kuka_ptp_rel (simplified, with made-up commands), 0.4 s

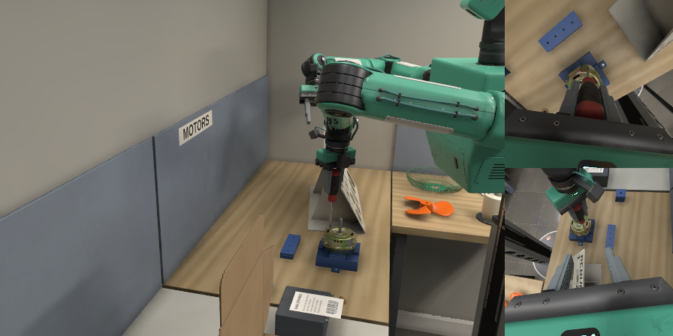R joints 85 86 -78 121 -51 72 -59, 435 -316 1213, 0 67 -74, 100 0 0, 50. L joints 102 -1 -110 106 -87 65 -136, 411 -125 1053, 3 -5 -100, -88 -48 -1, 29. Torso joints 769. Base. Camera 660 1187 1563, -1 -95 -32, -100 1 0

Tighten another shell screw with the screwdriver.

R: PTP_REL {A1 -0.09, A2 -0.11, A3 -0.07, A4 -0.06, A5 -0.09, A6 -0.09, A7 -0.02}
L: PTP_REL {A1 1.74, A2 -1.85, A3 -1.53, A4 -0.48, A5 0.31, A6 0.30, A7 50.27}
L: GRIP(0.4)
SET_torso({t1 0.9})
